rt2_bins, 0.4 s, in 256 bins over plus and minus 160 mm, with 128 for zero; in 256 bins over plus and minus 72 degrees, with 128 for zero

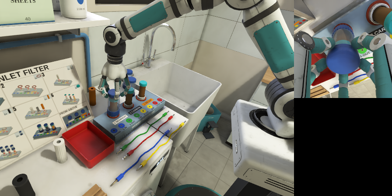R 664 18 167, 0 0 -100, -98 21 0, 54, tips 0 -34 146, 33 -10 147, 20 29 147, -20 30 146, -33 -11 147. Base. Camera 350 576 599, 23 -79 -57, -92 -36 14

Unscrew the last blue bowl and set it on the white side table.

0 128 128 128 128 128 130 140 128 121 128 136 125 128 133 134 128 123 134 128 120 125 128 128 128 128
